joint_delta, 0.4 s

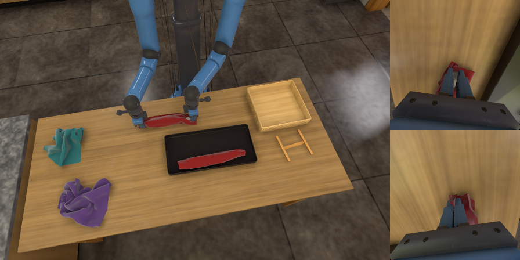R joints 23 -1 98 0 -97 -112, 402 -351 18, 0 0 -100, -100 2 0, 7. L joints -40 13 83 0 -95 -51, 411 -65 24, 0 0 -100, 100 -1 0, 13. Torso joints 757. Base. Camera 1028 -145 1121, -44 6 -90, 18 98 -2

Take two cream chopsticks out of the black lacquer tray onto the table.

R501500496501504499501 L510492514501494490496 B500500500
